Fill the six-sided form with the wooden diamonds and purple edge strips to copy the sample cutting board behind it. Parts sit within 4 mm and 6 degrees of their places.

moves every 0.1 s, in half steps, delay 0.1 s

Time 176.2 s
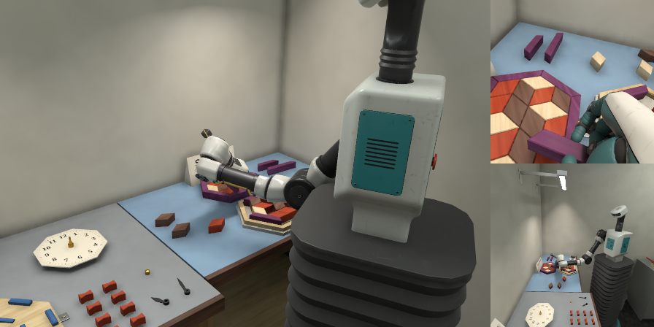C523 R492660582480591537588500547007t518531607i518561608m506545563r490542556l478541551e544629504

B484550481
B485545483
B487539485
B490530488
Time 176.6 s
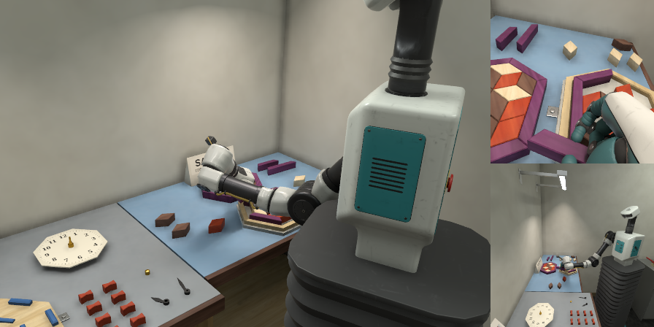C523 R497660564482591538591500542007t518531607i518561608m506545563r490542556l478541551e544629486

B493520492
B497509497
hold
hold
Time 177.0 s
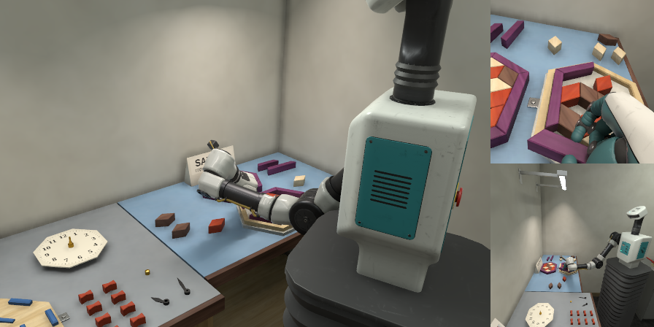C523 R498660559483591539591500541007t518531607i518561608m506545563r490542556l478541551e544629481

hold
hold
hold
hold
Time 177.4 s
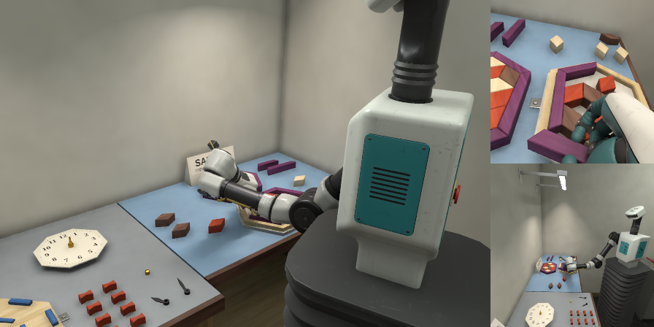C523 R498661560483591538591500541007t518531607i518561608m506545563r490542556l478541551e544629481

hold
hold
hold
hold
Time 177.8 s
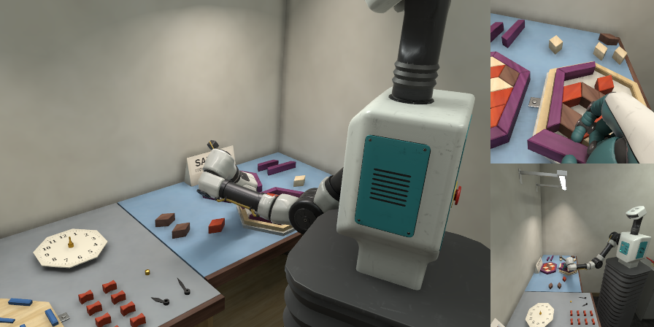C523 R498661560483591538591500541007t518531607i518561608m506545563r490542556l478541551e544629481

R508492498500508500500
R518490499500516500500
R527498503500524500500
R533508504500530500500
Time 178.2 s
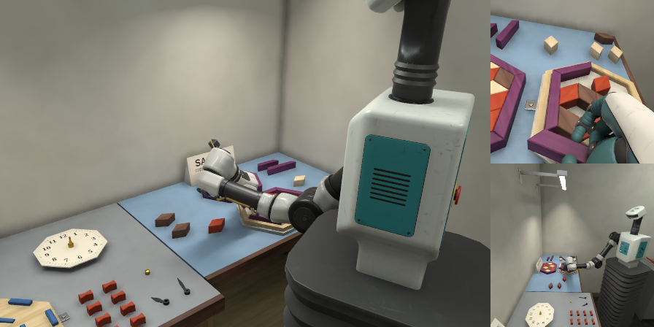C523 R500660560485591540594500534007t518531607i518561608m506545563r490542556l478541551e544628482

R530512504500526500500
R520512502500518500500
R511510498500510500500
hold
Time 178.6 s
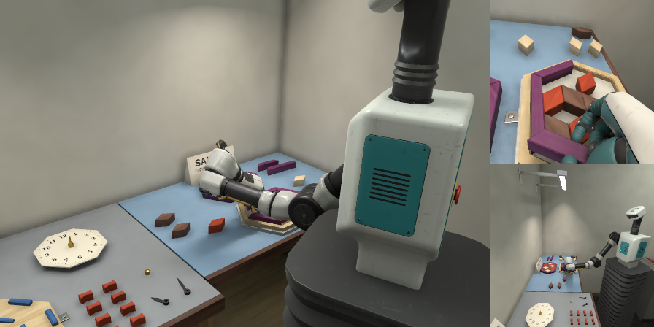C523 R506663562492591541598500519007t518531607i518561608m506545563r490542556l478541551e544627485

hold
R501498497
hold
hold
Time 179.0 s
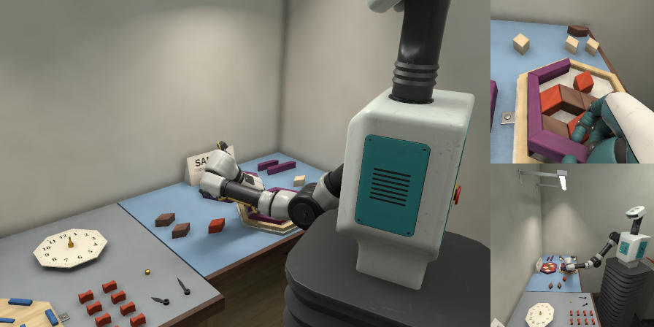C523 R506664561492591541598500518007t518531607i518561608m506545563r490542556l478541551e544627485

hold
R502496496503498501500
R502496496509494504500
R504498495512492505500
R502500496
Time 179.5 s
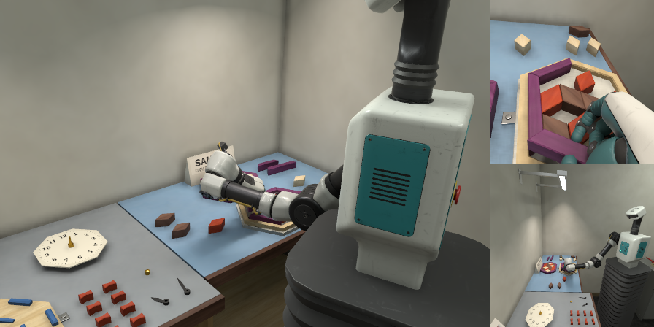C523 R506664562490589544598501520007t518531607i518561608m506545563r490542556l478541551e546629483

R501504497
R499506498
R501508497
R502506496
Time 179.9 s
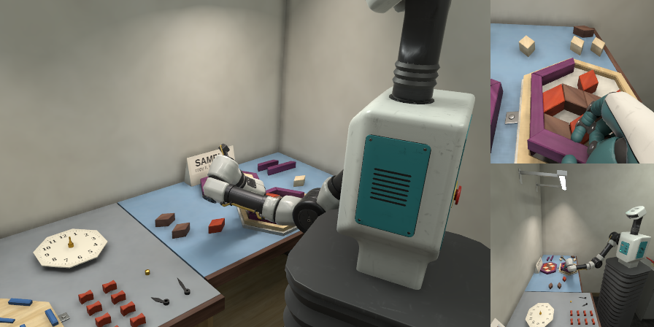C523 R506666562489588546598501522007t518531607i518561608m506545563r490542556l478541551e547630482

R502506496
R502506496
R501506497
R502506499
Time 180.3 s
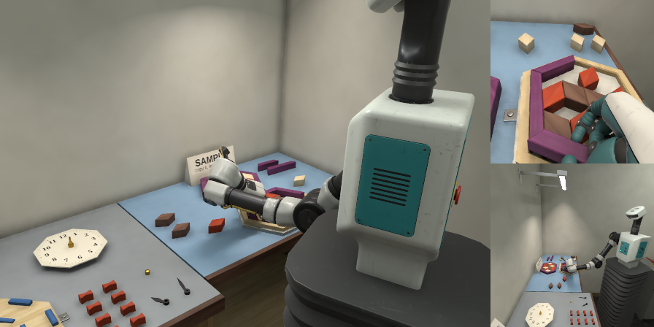C523 R506668561489588546598501522007t518531607i518561608m506545563r490542556l478541551e547630482

R502504499
R501502497
R501500497t500503498i501496498
R501500497t499500500i500499500
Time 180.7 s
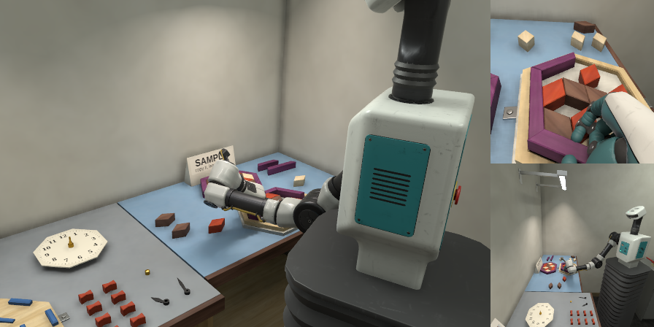C523 R506669562489588546598501522007t518531607i518561608m506545563r490542556l478541551e547630482

Rt500498500i500502500
Rt500495501i500504500
Rt500493501i499508500m500499503r500499502l500500502
Rt500496500i499506500m500500506r501497503l500499504
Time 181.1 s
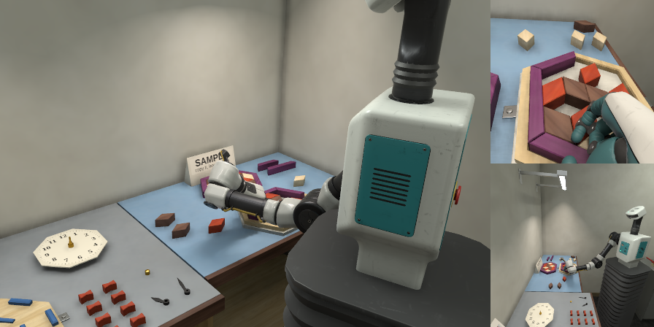C523 R506670562489588546598501522011t518528607i518564608m506545563r490542556l478541551e547630482

Rm500498507r500499506l500499503
Rm500500506l501498504
R501492497m500500505r500500503l501499503
R498488497500498500500t499495500i500505499r500500502l501499503
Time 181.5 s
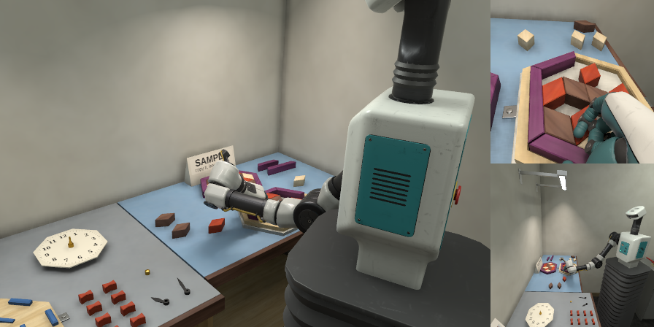C523 R506670562489588546598501522016t518525607i517569608m506543571r490540562l478539556e547630482

R485480495500490500500t498491500i499509499m500500503r500500502
R469478490500480500500r500500502l500500502
R447478484500464500500r500500502
R430480483499452498500i500501500r500500502
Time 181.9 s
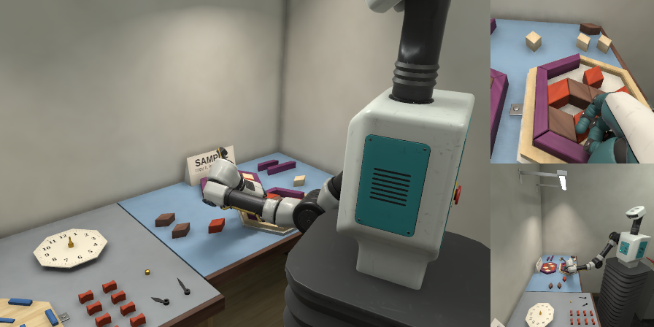C523 R502666561484588544595501531028t516517607i516577607m506543574r490540564l479539559e546630480

R420484482499446498500
R415486480500444500500
R416492479500444500500
R416492479499442498500
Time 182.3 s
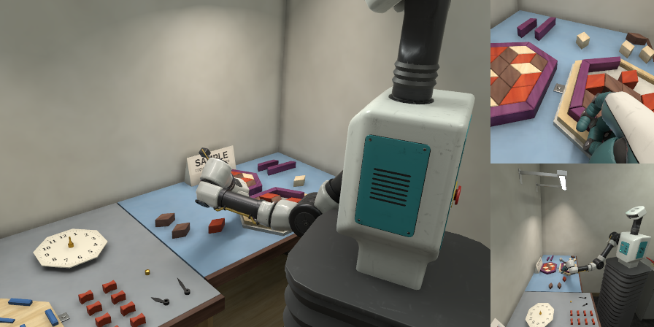C523 R485664557470589535577501564029t516516607i516577607m506543574r490540566l478539559e543629475

R416494479499442498500
R415494480500444500500
R415498480500444500500
R416500479500444500500
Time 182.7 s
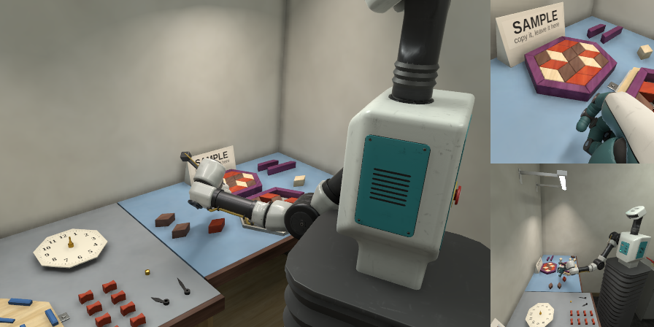C523 R467664553461590520546500589029t516516607i516577607m506543574r490540566l478539559e539627474

R416500479500442500500
R417504481500444500500
R418506483500446500500
R426510485500450500500
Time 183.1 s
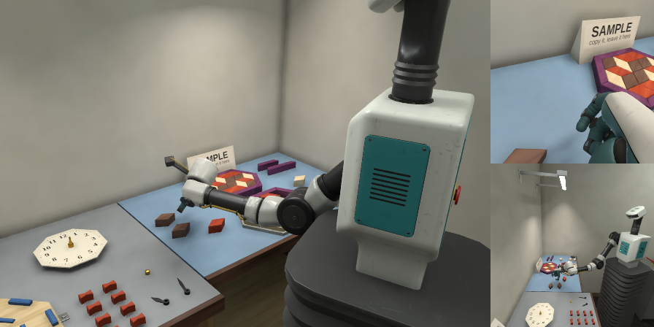C523 R447665548457590501503500600029t516516607i516577607m506543574r490540566l478539559e534622477

R446510487500462500500
R466512490500476500500
R484508493500488500500
hold
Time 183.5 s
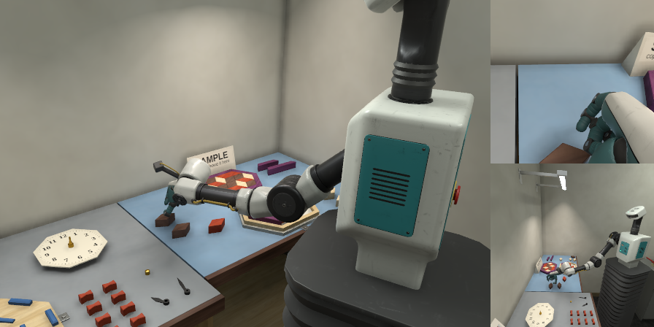C523 R439668546458591493483500599029t516516607i516577607m506543574r490540566l478539559e530618480

hold
hold
hold
R502510499
R502522499
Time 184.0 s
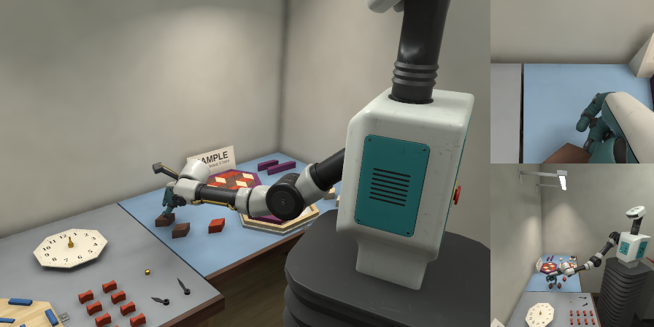C523 R439668546458590493482500598029t516516607i516577607m506543574r490540566l478539559e530618480

R502530499
R501524497t501504499i500495500
R501516497t501505499
R501506497
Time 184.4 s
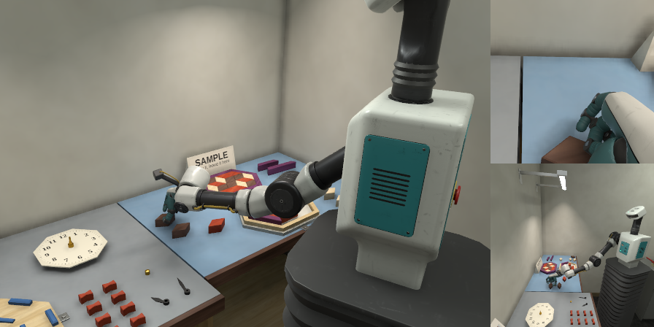C523 R439675546458591493482500598026t516518607i516575607m506543574r490540566l478539559e529617481

Rt501504500i501495500
hold
Ri500495500
Rt499498500i500499500
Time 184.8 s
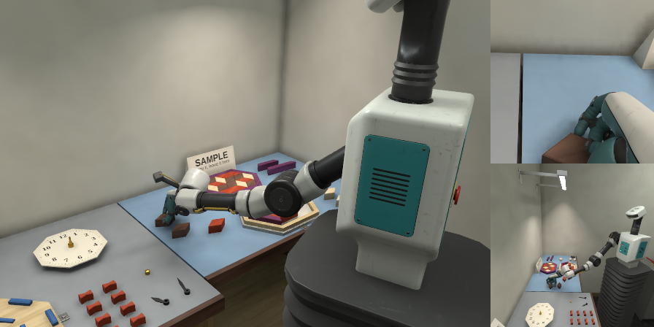C523 R438675546458590493482500598020t517522606i517570608m506543574r490540566l478539559e529616481

Rt499500499i500498499m500500499r500500499l501500499
Rt500503499i501496498m500500497r500500497l501500497
R501498497t500505499i501495498
R501488497t501506499i501494498m500500497r500500497
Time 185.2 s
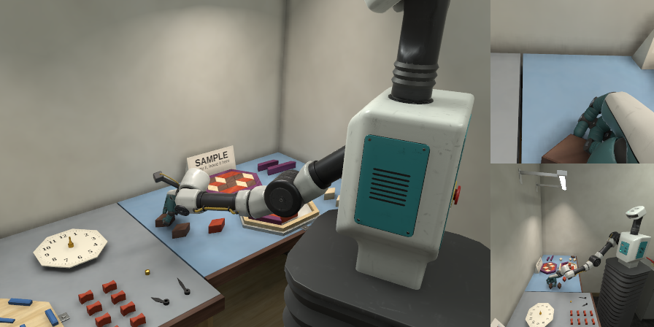C523 R439675546458590493483500598019t517522606i517569607m506544573r490540564l479539558e529616481

R501472497t500506499m500500497r500500497l501500497
R501456497i501493498m500500497
R502444496t500506498m500500497r500500497
R510444497500498500500m500500497r500500497l500500498
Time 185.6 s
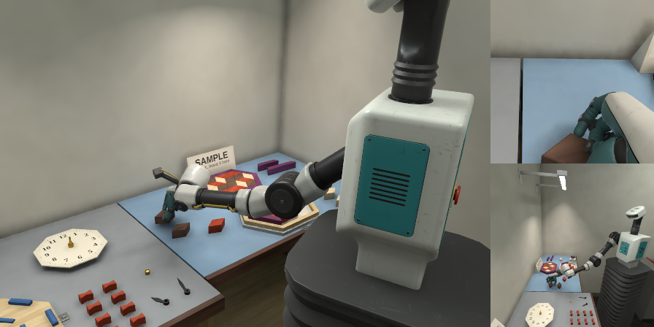C523 R439670547458590493483500598019t517523607i517569607m506544569r490540561l479539554e530618480

R521454500500496500500
R541468504500492500500m500500497r500501498l500501498
R564476507500488500500
R588482509500484500500m500500497r500501498
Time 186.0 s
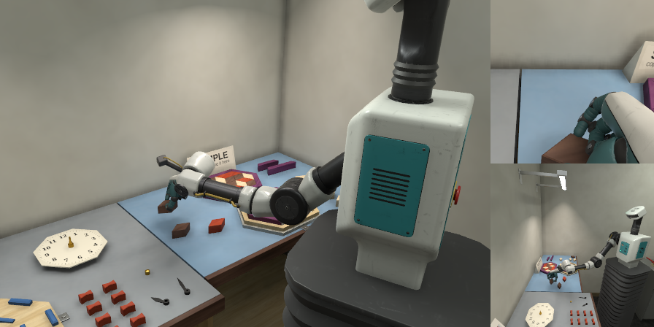C523 R446661547458590491478500597018t517523607i517569608m506544565r490540558l479540552e537624479

R606486510500482500500
R615488512500480500500i501493498m500501498r499501499l500501499
R617490511500478500500
R615492512499478498500
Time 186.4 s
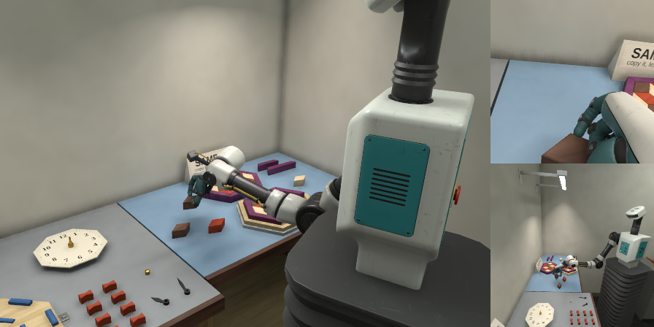C523 R466660549459590486467500594019t517523607i517569608m506544563r490541557l479541551e558634483

R618496512499478498500r500502499l500501500
R618498512500478500500
R621500513500478500500
R616500513500478500500
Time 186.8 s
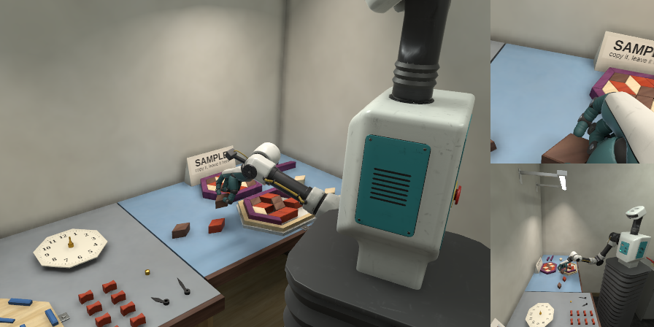C523 R490659552462591480453499588019t517523607i517569608m506545563r490543556l478542551e587635494

R611502512500478500500
R603504510497480499500
R593508509497484499500
R574510508500486500500
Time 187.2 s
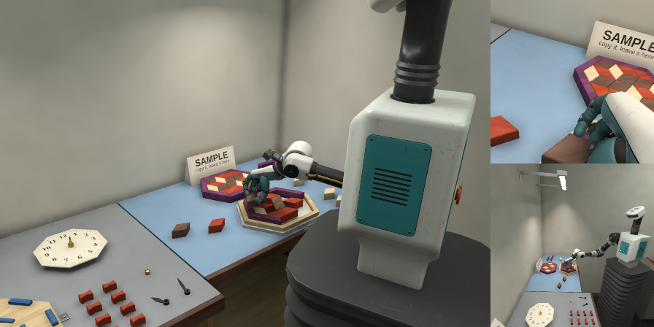C523 R513661554466591475440500580019t517523607i517569608m506545563r490543556l478542551e617618508

R556514505500490500500
R532512503500494500500
R514508501
R502502499500498500500
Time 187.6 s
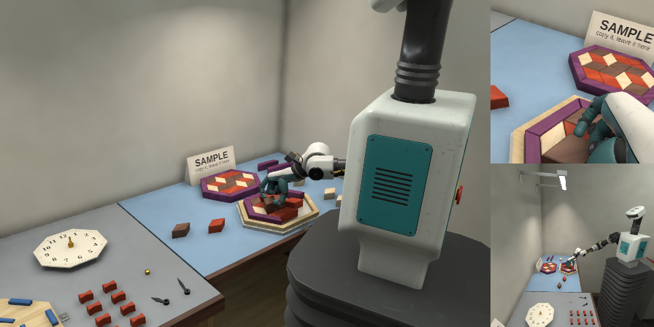C523 R523663555468591473435499576019t517523607i517569608m506545563r490543556l478542551e626607512

hold
hold
hold
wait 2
R497498499
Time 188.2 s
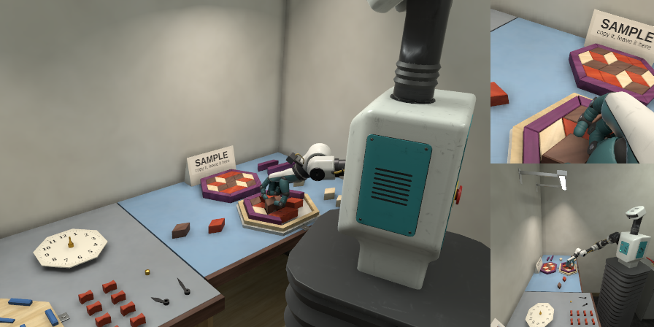C523 R523664555468591473435500576019t517523607i517569608m506545563r490543556l478542551e626607513

hold
R497500499
hold
hold
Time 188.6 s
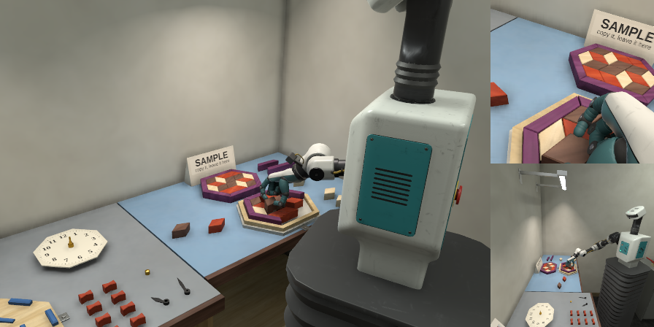C523 R523664555468591473435500576019t517523607i517569608m506545563r490543556l478542551e625608512

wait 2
R499500498499502503500
R499502498
R501506497
R499506498
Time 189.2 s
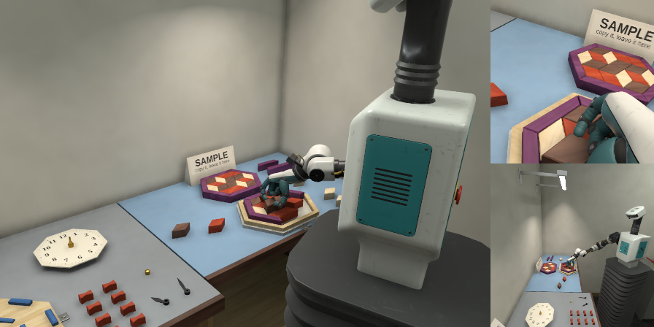C523 R523665555466590473436499576019t517523607i517569608m506545563r490543556l478542551e626609512

R499508498
R497506499
hold
hold
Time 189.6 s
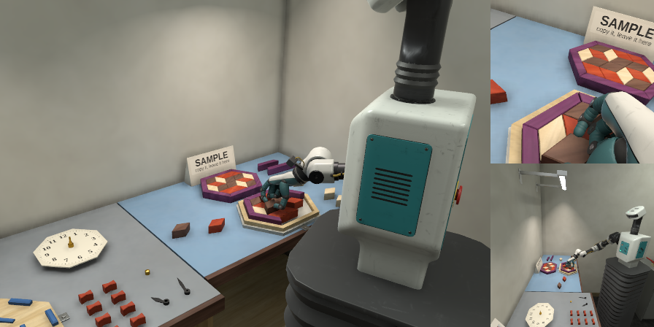C523 R523667555466590473436499576019t517523607i517569608m506545563r490543556l478542551e625611510

hold
R499500498501500502500
R499504498
R499508498499498503500
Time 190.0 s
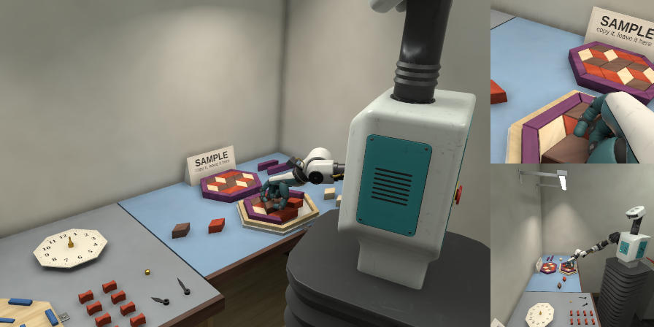C523 R523667555466590473435498576019t517523607i517569608m506545563r490543556l478542551e625611510

R499506498
R499506498
R499504498
Rt500503499i500496499
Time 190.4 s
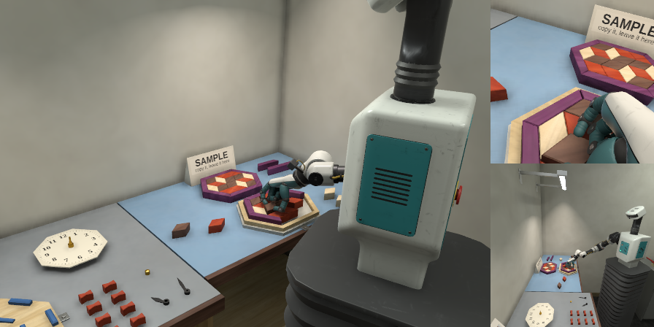C523 R523669555465589472435498576019t517523607i517569608m506545563r490543556l478542551e624612509

R497500499t499500500i500499500
Rt500498500i500502500
Rt500495501i500504500
Rt499494500i499508500m500499503r500499502l500499501
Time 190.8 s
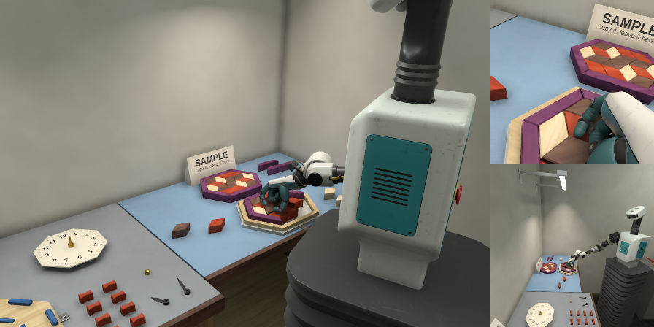C523 R523670555465589472435498576021t517521607i517571608m506545563r490543556l478542551e624613509

Ri499506500m500499506r500497503l500500503
Rt499498499r500498506l500499503
Ri500501499m500500506r500499504l501498506
R499494498m500500506
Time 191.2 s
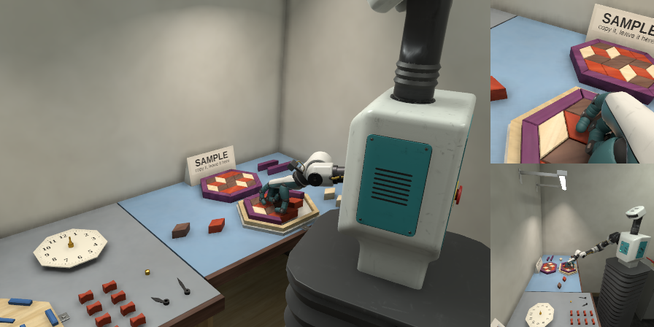C523 R523670555465589472435498576028t516517607i516577608m506543569r490541561l478540555e624613509

R496490498r500500502
R479484491504492495500r500500502l500500502
R455480482508482491500m500500501r500500502l500500502
R425482470516468484500r500500502
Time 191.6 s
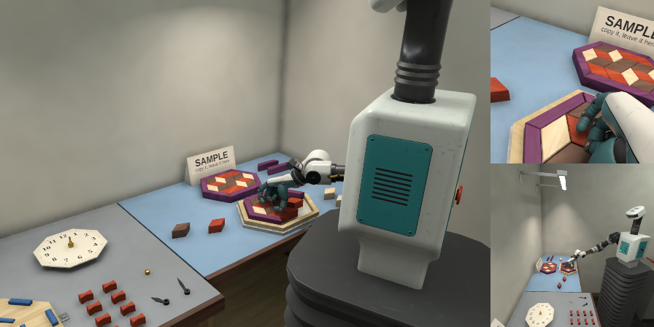C523 R519667554469591473431498572028t516517607i516577607m506543574r490541563l479539559e620616508

R401486461523458480500r500500502
R385490453527452479500r500500502
R382494453530450480500
R388500454532452484500
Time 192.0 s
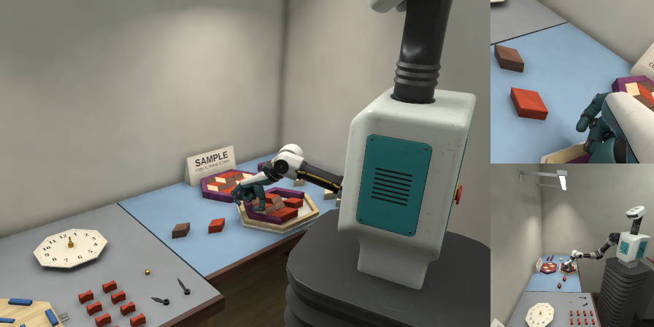C523 R499666546489598483412499547028t516517607i516577607m506543574r490540566l479539560e590633498

R399504457531454486500
R423508466524464490500
R448508475518476494500
R476506486
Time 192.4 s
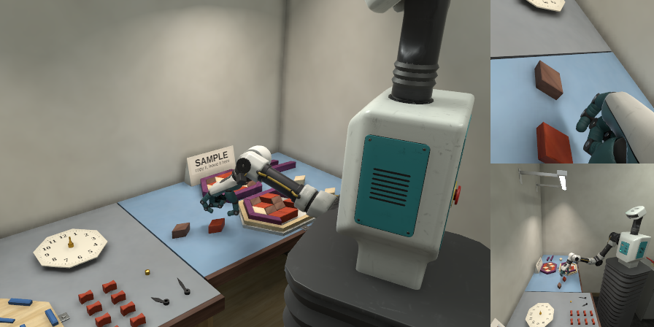C523 R482668540500600499403500522028t516517607i516577607m506543574r490541566l479539560e566635488

R492502493504496500500
hold
hold
R501496497
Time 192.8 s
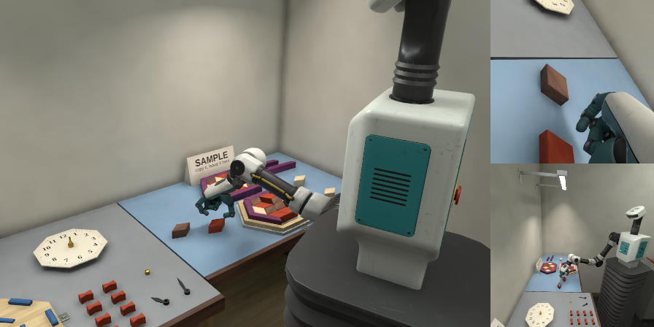C523 R481669540500600501402500520028t516517607i516577607m506543574r490541566l479539560e565635487

hold
hold
R503496498
hold
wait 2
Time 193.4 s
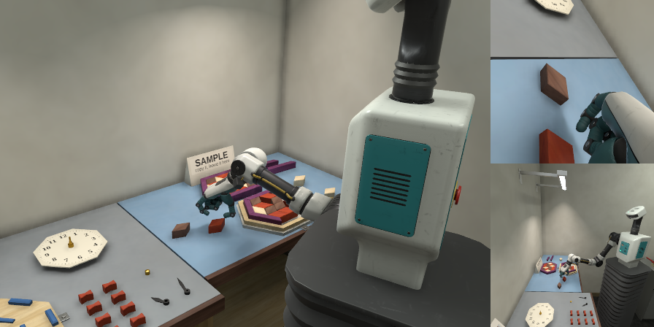C523 R481669540500600500402500520028t516517607i516577607m506543574r490541566l479539560e565635487

R501510497
R501524497
R501532497
R501526497t501505500i501495500
R501516497
